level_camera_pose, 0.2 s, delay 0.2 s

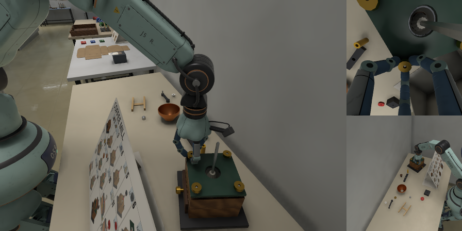R 52 401 369, 0 100 0, -79 0 -61, 19, tips 0 -17 146, 16 9 146, -14 10 146. Base. Camera 1303, 0 57 82, 100 1 0
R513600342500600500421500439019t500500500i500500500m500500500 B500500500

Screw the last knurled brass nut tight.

R513600342500600500406500466027t500495500i504502500m495501500
